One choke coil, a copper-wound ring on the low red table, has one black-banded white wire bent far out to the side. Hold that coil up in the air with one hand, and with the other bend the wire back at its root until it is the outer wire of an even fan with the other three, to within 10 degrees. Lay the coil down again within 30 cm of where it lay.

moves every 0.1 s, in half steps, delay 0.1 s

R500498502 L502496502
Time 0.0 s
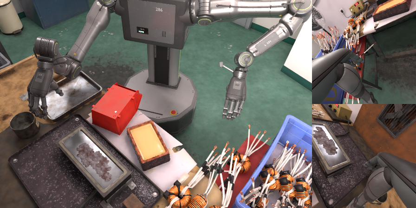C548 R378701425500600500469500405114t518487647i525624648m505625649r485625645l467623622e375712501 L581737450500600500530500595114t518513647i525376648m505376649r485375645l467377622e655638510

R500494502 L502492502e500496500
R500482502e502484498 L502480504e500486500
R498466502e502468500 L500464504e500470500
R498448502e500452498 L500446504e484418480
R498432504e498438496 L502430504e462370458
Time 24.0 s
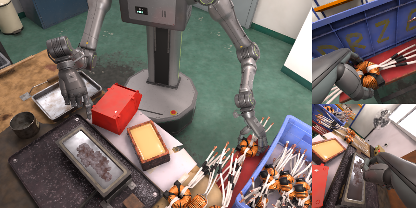C548 R416689410493598484552490415000t544598602i525619649m506548576r489545570l474544565e401696498 L609775415482595474426505567083t518489648i525387650m504389649r485396645l467391629e622713530

hold
L500492502r500503500
hold
hold
Lr500497500
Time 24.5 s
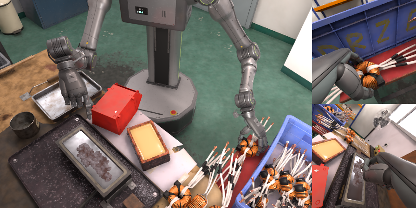C548 R416689410493598484552490415000t544598602i525619649m506548576r489545570l474544565e401696498 L609775415482595474426504567083t518489648i525387650m504389649r485396645l467391629e622713530

L498498502t502474497i499513501m500510500r500497500
Lt501491500i500504501m500503500r500499500
Lt500501500i500499500m500499500r500502500
Lr500501500l500499500
R500498502 L500498502500500500500m500499500
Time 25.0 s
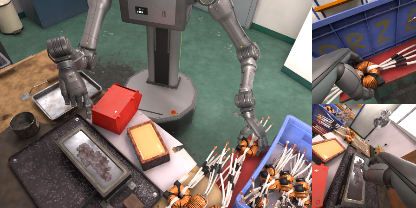C548 R416689410493598484552490415000t544598602i525619649m506548576r489545570l474544565e401696498 L609775415482595474426504567087t518491648i525385649m504387649r485395645l467391629e622713530

Lt501500500i500499500m500499500r500499500l500498499
Lt500502500i500497500m500497500r500497500l500496498
Lt500507499i500493499m500494500r500492500l499493497
Lt500512499i500493499m501493500r500491500l499492497
L500496500t500511499m501496500
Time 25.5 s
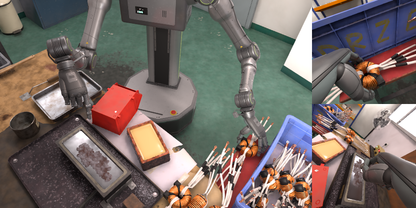C548 R416689410493598484552490415000t544598602i525619649m506548576r489545570l474544565e401696498 L609775415482595474426504567099t518497648i525379649m504381649r485388645l468389628e622713530

Lt500506500m501499500
Li500501501m500502501
Li500502501
L500490502i500503500m500503500r500499500
L502478502i500503500m500503499
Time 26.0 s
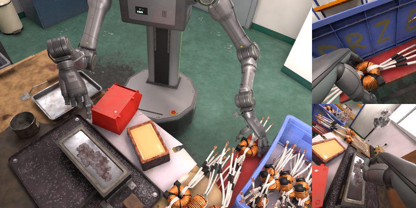C548 R416689410493598484552490415000t544598602i525619649m506548576r489545570l474544565e401696498 L609775415482595474426504567105t518504648i525379649m505382649r485385645l467384626e622713530

L501454508i500502500m500503500
L498428516i500502500m500502500
L488406535i500503500
L478396554i500503500
L467404567i500502500
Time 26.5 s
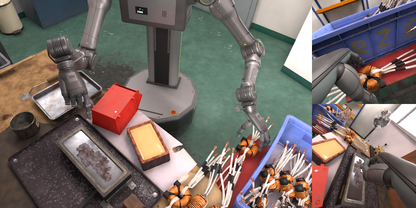C548 R416689410493598484552490415000t544598602i525619649m506548576r489545570l474544565e401696498 L608762419483595474426505567101t518503648i525384649m505385649r485385645l467384626e629707532

L463418569i500502500
L466440559
L474460544
L485478527
L492488515
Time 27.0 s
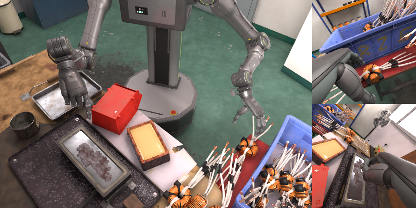C548 R416689410493598484552490415000t544598602i525619649m506548576r489545570l474544565e401696498 L602751429483595474426505567100t518504648i525386649m505385649r485385645l467384626e634702537

hold
hold
hold
hold
hold
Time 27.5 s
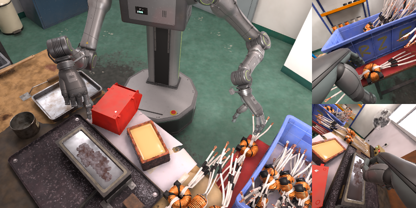C548 R416689410493598484552490415000t544598602i525619649m506548576r489545570l474544565e401696498 L602750430482595474426504567100t518504648i525386649m505385649r485385645l467384626e634702537

hold
L498498500
hold
hold
hold
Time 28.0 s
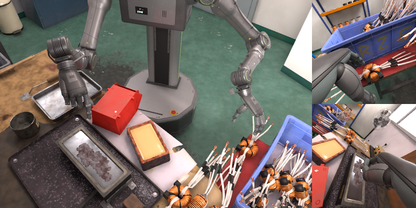C548 R416689410493598484552490415000t544598602i525619649m506548576r489545570l474544565e401696498 L602750429482595474426504567100t518504648i525386649m505385649r485385645l467384626e634702537

hold
hold
hold
hold
hold
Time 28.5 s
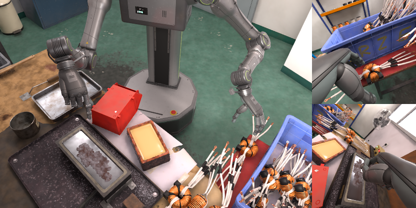C548 R416689410493598484552490415000t544598602i525619649m506548576r489545570l474544565e401696498 L602750429482595474426504567100t518504648i525386649m505385649r485385645l467384626e634702537

hold
hold
hold
hold
hold
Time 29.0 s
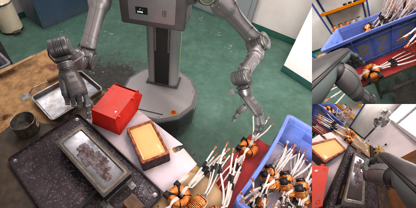C548 R416689410493598484552490415000t544598602i525619649m506548576r489545570l474544565e401696498 L602750429482595474426504567100t518504648i525386649m505385649r485385645l467384626e634702537

hold
hold
hold
hold
hold
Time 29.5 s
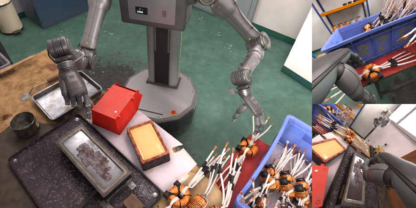C548 R416689410493598484552490415000t544598602i525619649m506548576r489545570l474544565e401696498 L602750429482595474426504567100t518504648i525386649m505385649r485385645l467384626e634702537

done
